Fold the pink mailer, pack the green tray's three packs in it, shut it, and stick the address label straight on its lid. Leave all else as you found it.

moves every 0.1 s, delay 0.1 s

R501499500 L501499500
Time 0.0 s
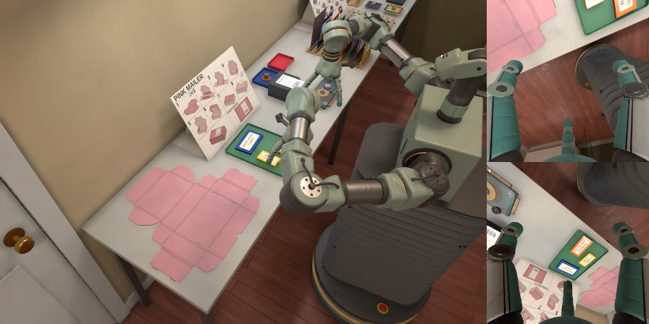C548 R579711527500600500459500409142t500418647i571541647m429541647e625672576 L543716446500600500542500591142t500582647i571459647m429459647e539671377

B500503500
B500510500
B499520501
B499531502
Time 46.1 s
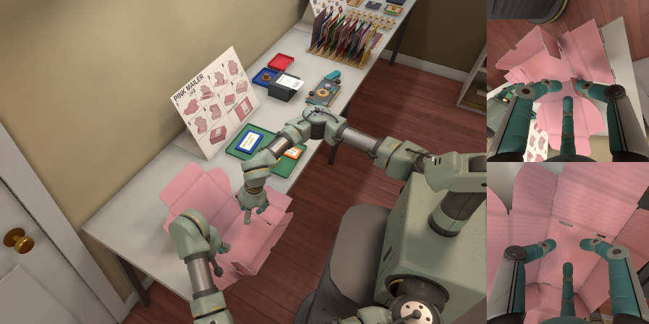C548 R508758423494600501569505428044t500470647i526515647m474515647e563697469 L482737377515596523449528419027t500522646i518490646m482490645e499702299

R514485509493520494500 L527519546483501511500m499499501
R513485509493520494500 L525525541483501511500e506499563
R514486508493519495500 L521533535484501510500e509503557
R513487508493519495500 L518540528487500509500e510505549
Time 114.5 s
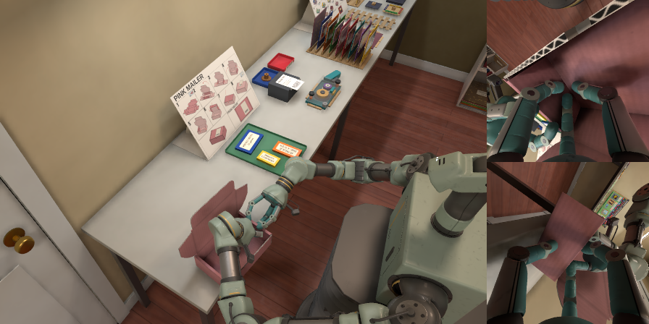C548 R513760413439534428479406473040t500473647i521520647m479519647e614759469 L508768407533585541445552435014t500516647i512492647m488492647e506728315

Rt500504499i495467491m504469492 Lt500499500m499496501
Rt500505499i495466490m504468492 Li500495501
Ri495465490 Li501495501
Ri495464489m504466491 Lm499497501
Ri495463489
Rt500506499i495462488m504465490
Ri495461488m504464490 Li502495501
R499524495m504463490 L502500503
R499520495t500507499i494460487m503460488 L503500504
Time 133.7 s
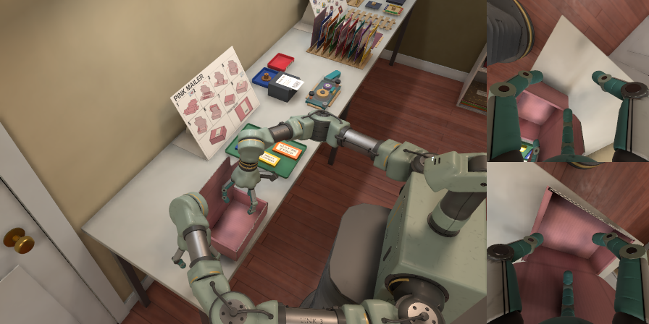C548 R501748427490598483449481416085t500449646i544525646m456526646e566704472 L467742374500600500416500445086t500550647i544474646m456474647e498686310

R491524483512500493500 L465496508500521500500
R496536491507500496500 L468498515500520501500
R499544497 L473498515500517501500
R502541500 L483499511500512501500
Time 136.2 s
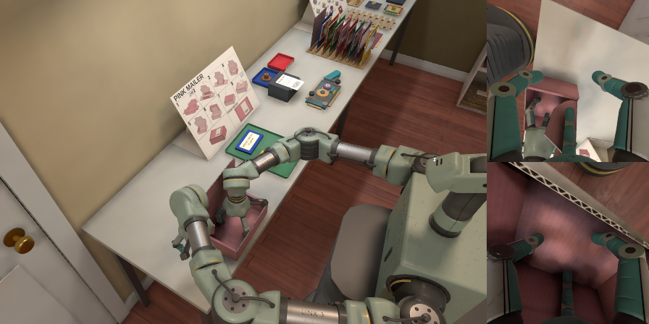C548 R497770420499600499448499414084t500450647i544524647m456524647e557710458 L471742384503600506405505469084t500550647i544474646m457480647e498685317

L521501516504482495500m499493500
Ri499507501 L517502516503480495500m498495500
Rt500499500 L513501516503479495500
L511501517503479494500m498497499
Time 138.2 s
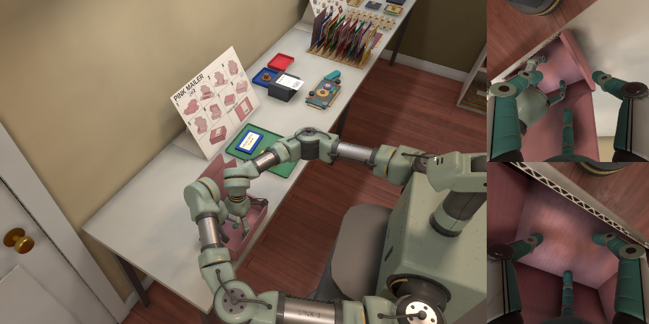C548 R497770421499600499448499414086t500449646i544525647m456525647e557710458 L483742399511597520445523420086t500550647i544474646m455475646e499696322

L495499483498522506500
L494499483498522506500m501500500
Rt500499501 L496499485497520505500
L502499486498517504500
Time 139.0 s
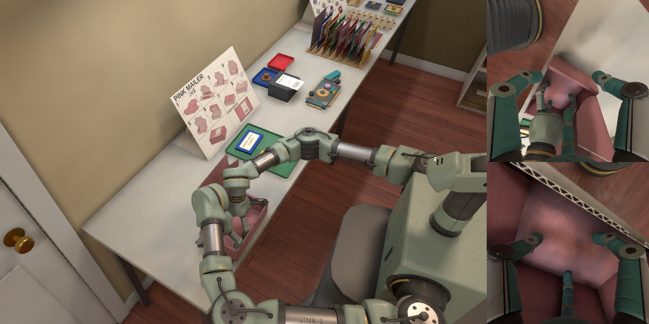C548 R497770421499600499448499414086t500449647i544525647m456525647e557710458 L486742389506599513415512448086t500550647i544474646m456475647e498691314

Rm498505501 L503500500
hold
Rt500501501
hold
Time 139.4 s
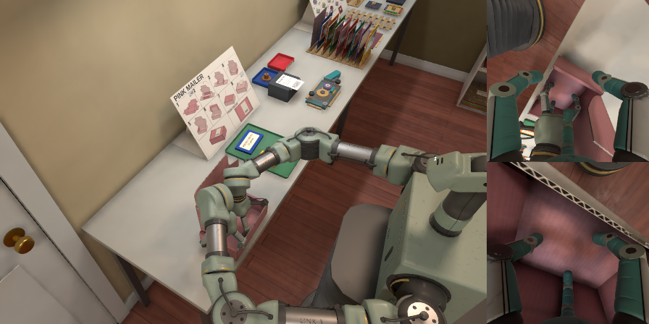C548 R497770421499600499449498414086t500449646i544525647m456525647e557710458 L488742389506599513415512448086t500550647i544474646m456475646e498692313

hold
L499500500
hold
Rt500501500 L499500500
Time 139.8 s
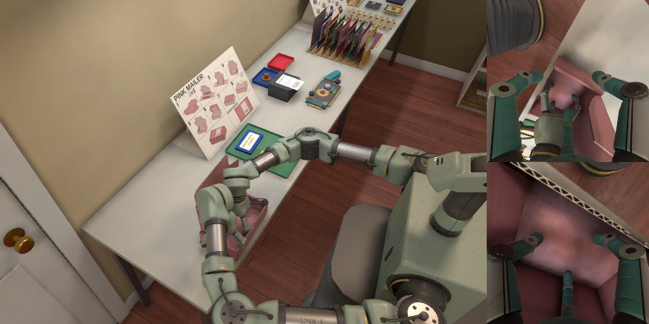C548 R497770421499600499449499414086t500449647i544526647m456526647e557710458 L488742389506599513415512448086t500550647i544474646m456475646e498692313

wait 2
R502507498i497507501
R502500498
R502491499
R503480500i499504500m498503500
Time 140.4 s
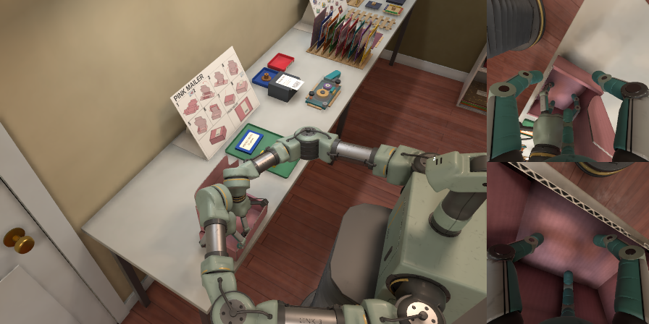C548 R497770421500600499449499414086t500450647i543528647m456527647e557710458 L488743389507599512415512448086t500550647i544474646m456475646e498692313

R505463503i501498500m500499500 L502498500500499500500
R508452506i502494499m501496499 L504498501500498500500
R512451512500498500500 L505499505499493500500
R515458519500495500500i501496500 L506501509497489500500
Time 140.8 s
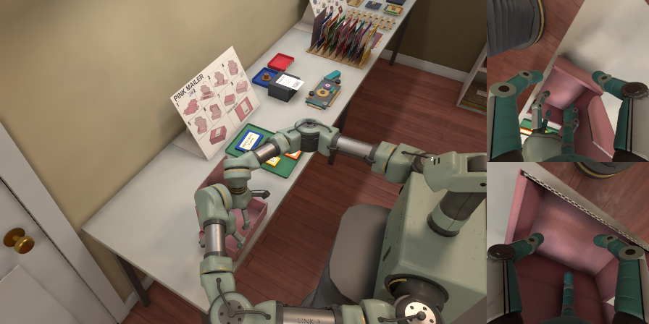C548 R498757422500600500448500414086t500450647i543528647m455527647e557703460 L488743389507599513416512447086t500550647i544474646m456475646e498692313

R521470532500491500500i501498500m501499500 L506503513496486500500
R527481544500487500500 L507503515496484500500
R532489552500484500500 L508503515496484500500
R532491554500482500500 L508503516496483500500
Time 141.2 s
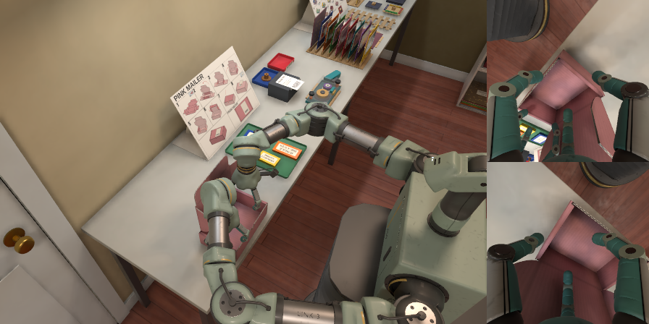C548 R506747434500600500459500409085t500450647i544525647m456526647e564694470 L490744394505599509427510432086t500550647i544474646m456475646e498692319

R528491553500481499500 L506506522495483501500
R522490552500480499500 L505511531495483501500
R516489551500479500500 L502519538495485502500
R509490549500478500500 L500528539496487503500
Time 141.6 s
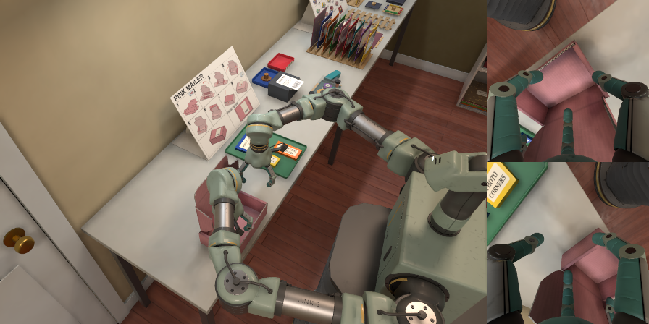C548 R515744452500600500479500402085t500450647i544525647m456526647e578690483 L491746401503600504441505419086t500550647i544474646m456475646e500693329

R498491543501478500500 L500539528497492503500
R486494536501478500500 L500547514498496502500
R475496528501478500500 L500545503
R470497522500479500500 L500537499e507531504
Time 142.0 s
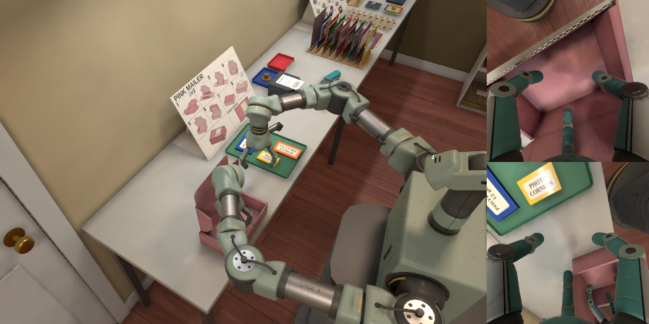C548 R514742470500600500510500401085t500450647i544525647m456526647e583686486 L491762413500600499451499413086t500550647i544474646m456475646e505700343

R474497516500483500500 L501528498e505524503
R483498511501488501500 L501521499
R492499505 L501512499
Li498500501m500499501
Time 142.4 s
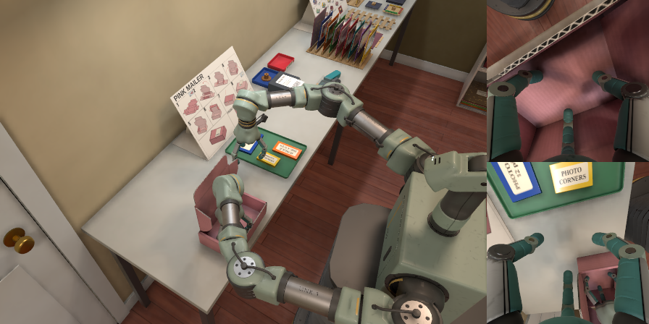C548 R506741476500600500529500404085t500450647i544525647m456526647e576684481 L491770413500600500451500413086t500551647i545475646m456476646e506708344

hold
hold
hold
Lt500499500m500498502
Li497499502m500497502
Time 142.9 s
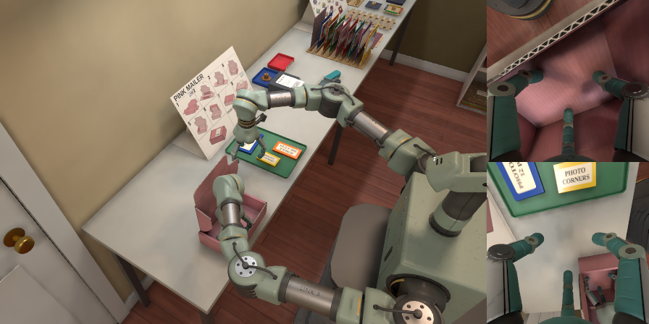C548 R505741476499600501531501405085t500450647i544525647m456526647e575684481 L491770413500600500451500413086t500551647i545475646m456476646e506708344

hold
hold
R494499488500498499500 Lt500498500i496498502
R489499477500496499500 Lm499496501
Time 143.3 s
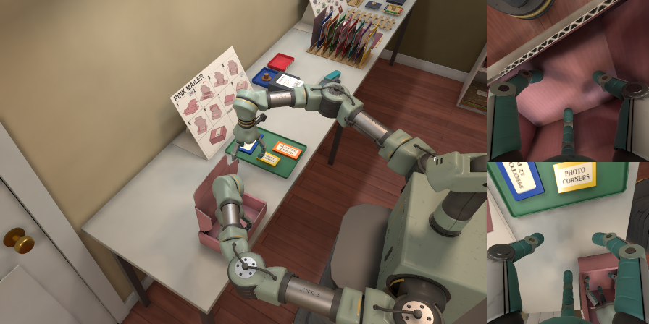C548 R505741476499600501531501405085t500450647i544525647m456526647e575684481 L491770413500600501452501413085t500551646i545475646m457476647e506708344

R497499469500497500500
R510500470500500500500 Li495498501
R521500470499503501500 Li495498501
R522500468497505501500
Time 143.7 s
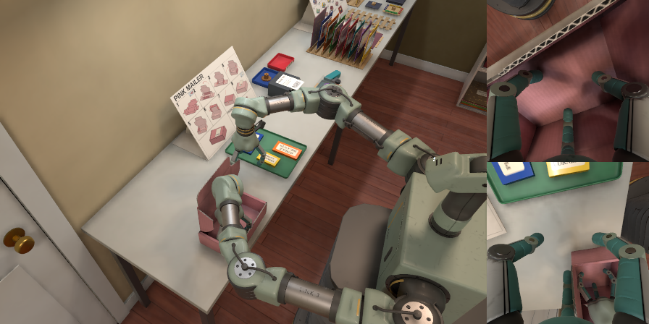C548 R505741466500600501533501406085t500450647i544525647m456524647e573684479 L491770413501600501451501413085t500550646i545475647m457475647e506708344

R516501465494507502500e507516507 Lm499496501
R509502464492508503500e504519504 Lt500500501
R503502467492512503500m499506500 Li495498502m499495501
R500501470493516502500m498507500
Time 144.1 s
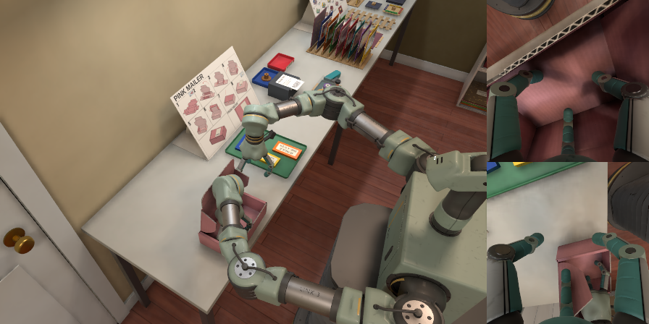C548 R510742455496600494523495403082t500450647i544525647m458520647e577688483 L491770413500600501451501413085t500550647i545475647m457476647e506708343

R496500474494519501500m497507499 Li494498501
R494501477495520500500m497506499
R493501481494521499500
R492501483494521499500 Lt500501500
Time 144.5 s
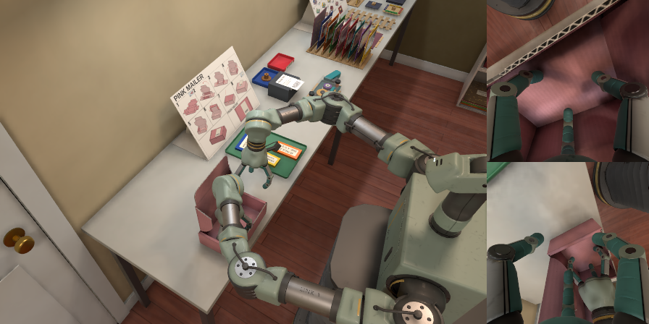C548 R509743445493599488499488401085t500450647i544525647m457527646e577693482 L491770413500600501451501413085t500550647i545475647m457476647e506708344

R490500484494521499500 Lm498494501
R489500484494521499500m497501500 Lm498494500
R487500486494521498500 Li493498501
R486499489494521498500m497500500
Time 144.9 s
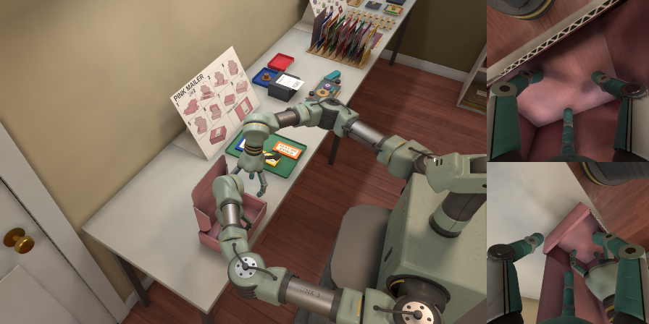C548 R506743439490598482472480406085t500450647i544525647m457527646e574697480 L491770413500600501451501413085t500550647i545475647m456475647e506708344

R486499491495521497500
R487499493495519498500m498500500 Lt500502500
R490499494497514498500
R494499497498508499500m498499500
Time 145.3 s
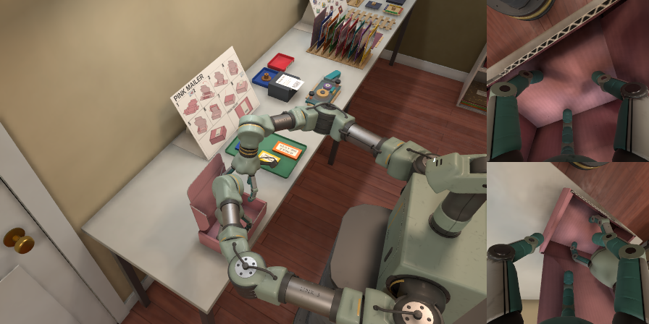C548 R501743436488597478449475418085t500450647i544525647m456527646e571700477 L491770413501600501451501413086t500550647i544475647m456473646e506708344

R497499498 Lm499497501
R499499500 Lt500502500i493498501m500497501
R502500501501497500500
R505500503502493501500m497500500 Lm500498501
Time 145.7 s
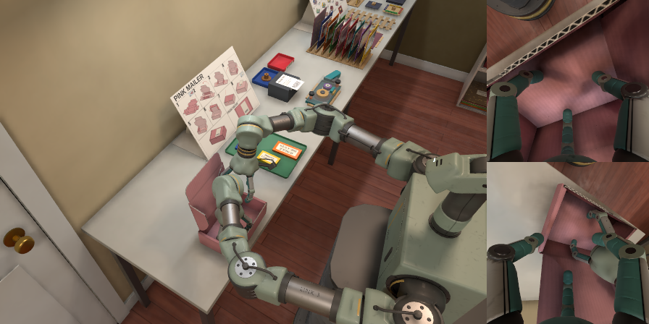C548 R500743435487597478445475420085t500450647i544525647m456525647e570700476 L491770413501600501451501413086t500550647i544475647m456474646e506708344

R509500505503487502500 Li492497500
R512500507504482502500
R514500510505479502500 Lt500502500
R513500511506478502500m499500500
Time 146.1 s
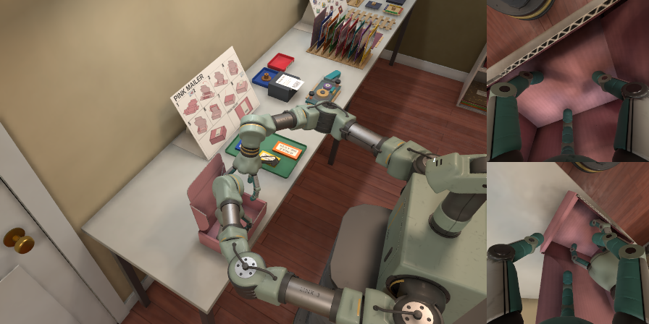C548 R503743437489597480460477411086t500450647i544525647m455525647e572699478 L491770413500600501451501413086t500551646i543474646m456474646e506708344

R512500513506479502500 Lm501498501
R511500513506479501500 Li496500501
R511499510506480500500m500499500
R512498504505483500500 Li497501501
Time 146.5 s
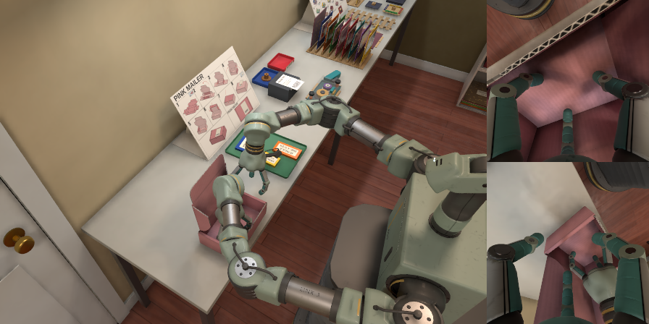C548 R508743442491598485487484402086t500450647i544525647m455525647e575696481 L491770413500600501451501413085t500551646i541472646m456474646e506708344

R516499490504489500500 Li498501501
R518499480502494500500m501501500 Li499502502
R514499481
Lt500500501i500502502
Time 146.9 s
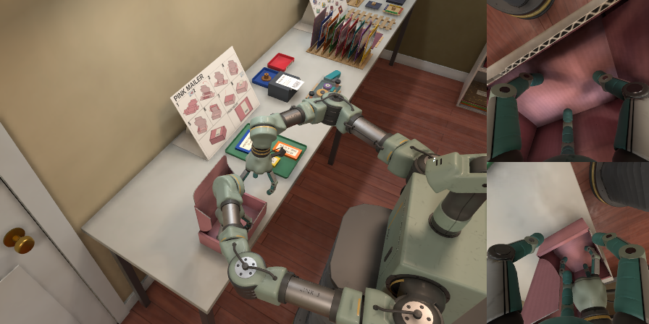C548 R514743439493599488500488401085t500450647i544525647m455525647e577694482 L491770413500600501452501412085t500551646i541473646m456474647e506708344

hold
Li501503502
Lt500499500m500498501
Li502503502
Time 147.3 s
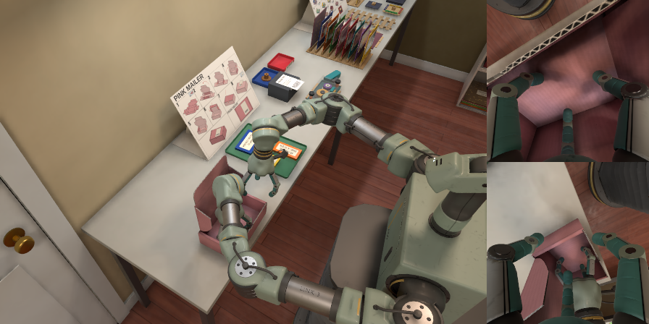C548 R515743438493599488500488401085t500450647i544525647m456526647e577694482 L491770413500600501452501412085t500551647i541473647m456475647e506708344

Li502503501
R502499502t500495500i504502500m497502500 L501511497t500496500i497505501m504501501
R515499515t500491500i507504500m493504500 L501506497t500488500i491508500m510506500
R529498531i507504500 L501499496
R535499544502502500500 L501489496t500488500m510506500
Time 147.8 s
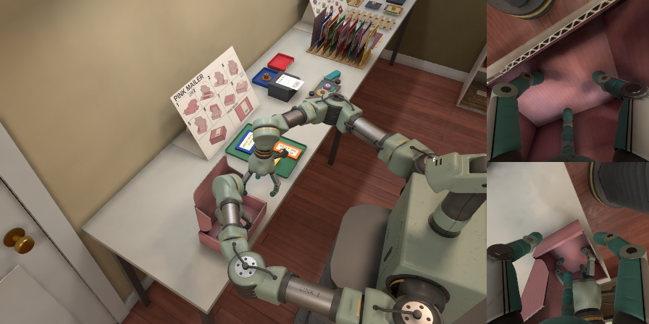C548 R516743439493599488500488401092t500445647i547527647m453527647e579694484 L491770413501600501452501412082t500549647i541474647m457475647e506708344

R531501549503504500500 L502478496t500488500i490507500m511506500
R521503552506507499500 L503463496t500487500i489507500m511506500
R512506555508509498500 L503454494t500492500i490506500m511506500
R504508557510511497500 L505451490t500494500i495503500m505503500
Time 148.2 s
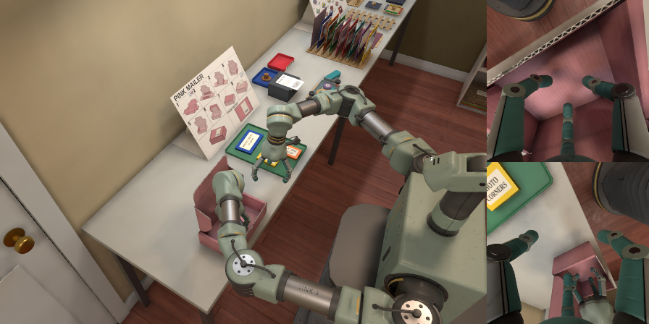C548 R527744457493599491496491400102t500441647i551529647m449529647e594693492 L491764413500600500451500413051t500532647i529483647m470482647e505704343

R501509558510512497500 L508453484t500498499i498501499m501501499
R500509558511513496500 L511462474502500499500t500487496i485508494m514508494
R500509557511513496500 L511470464504500497500t500499500i499501500m502501500
R500509556511513496500 L505481456509500495500m500500501
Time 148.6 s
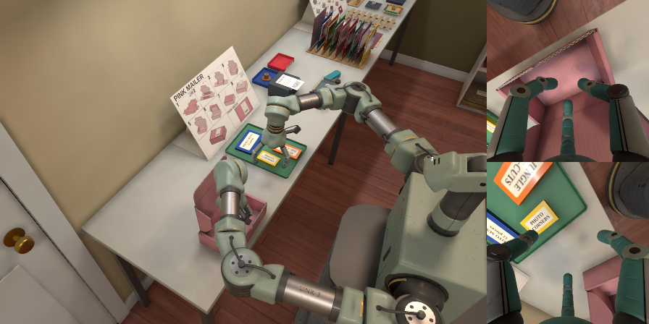C548 R528747479496600504481503402102t500441647i551529647m449529647e598692494 L494747408500600500451500413034t500524646i521488646m478487646e502693337

R499509557510513496500 L498487453513500492500
R499509557510512495500 L492493453516501491500
R498509557510512495500 L490495453517501490500
R499509553509511495500 L496495452514499492500
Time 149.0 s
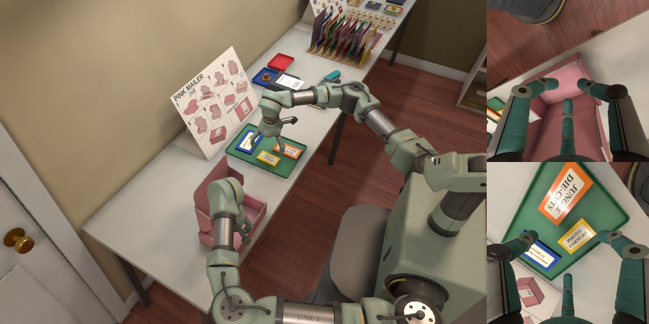C548 R528751501504599516466517407102t500441647i551529647m449529647e596691493 L494742392508599515452517414035t500526647i522487647m478487646e498697315

R499508546508510495500 L504494450511497493500
R500505533506508496500 L516491447507495496500
R501502520505505498500 L524490445504493498500
R501500508 L529489444501492499500
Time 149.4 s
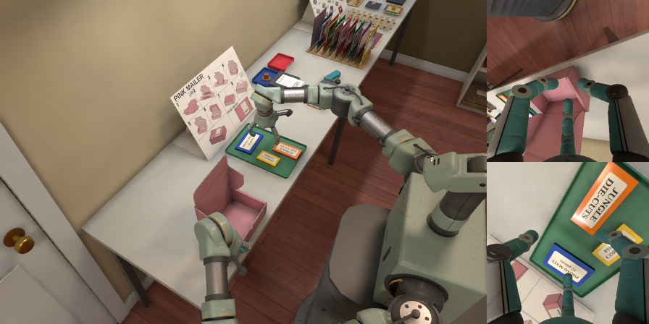C548 R527754517512596524457527414102t500441647i551529647m449529647e589692490 L494740377515594529456533417036t500526647i522487647m478487646e500704291

R501499502 L530489444501492499500
L531489445501492499500
L530489445501492499500
L530489445500492499500
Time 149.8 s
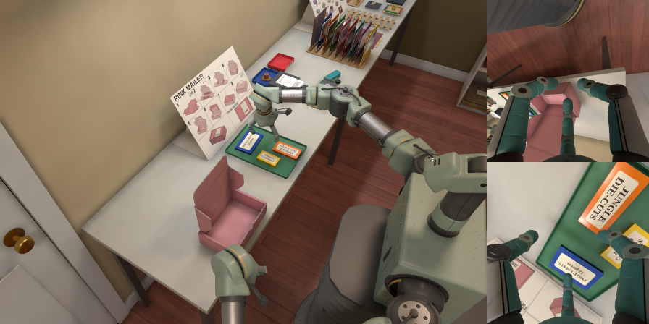C548 R528755521514595526455530416102t500441647i551529647m449529647e588692489 L504736357513593534464536414036t500526647i523487647m478487646e508704269

L530489444500492499500
L531489445500492499500
L529489448501492499500
L521492465
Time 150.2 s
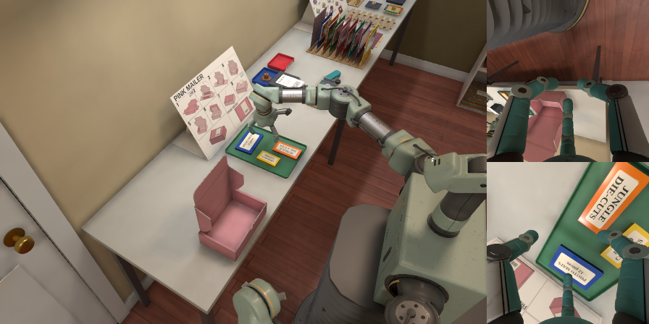C548 R527755521514595526455530416102t500441647i551529647m449529647e588692489 L516732334509593536475537410036t500526647i523487647m478487646e522701248

L510496483
hold
hold
hold
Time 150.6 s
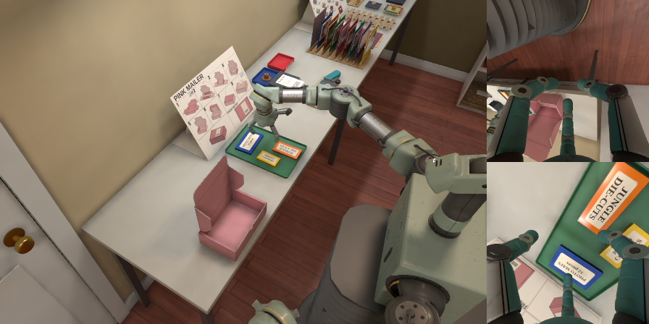C548 R527755521514595526455530416102t500441647i551529647m449529647e588692489 L521731325508593537479538410036t500526647i523487647m478487646e531697238

hold
hold
R503498500 L502498499
R503497500 L502498499
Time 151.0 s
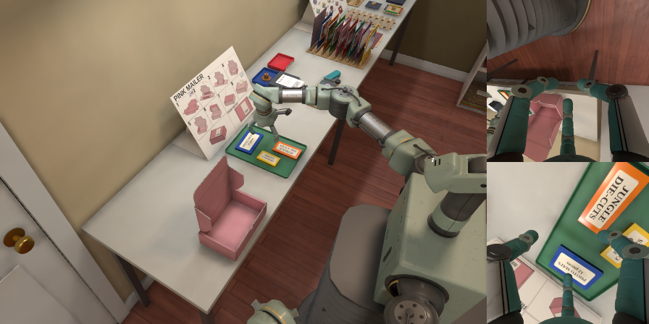C548 R527755521514595526455530416102t500441647i551529647m449529647e588692489 L521731325509593537479538410036t500526647i523487647m478487646e531697239

hold
hold
hold
B501500500
